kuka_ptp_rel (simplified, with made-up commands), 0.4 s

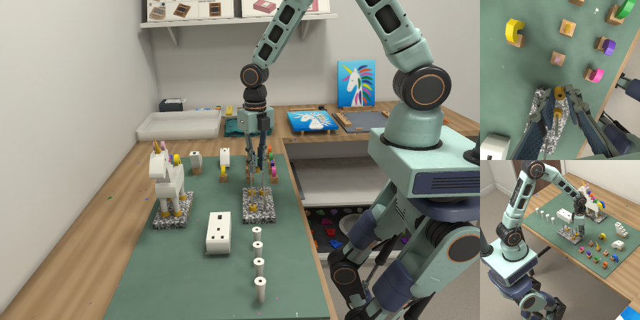R joints 8 29 -9 119 8 32 34, 438 -111 96, 1 0 -100, -83 -56 0, 21. Torso joints 379. Base. Camera 453 825 547, 3 -91 -42, -100 -2 -4

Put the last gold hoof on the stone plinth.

PTP_REL {A1 -2.83, A2 -6.13, A3 2.39, A4 1.33, A5 -3.92, A6 4.58, A7 -5.11}
GRIP(15.4)
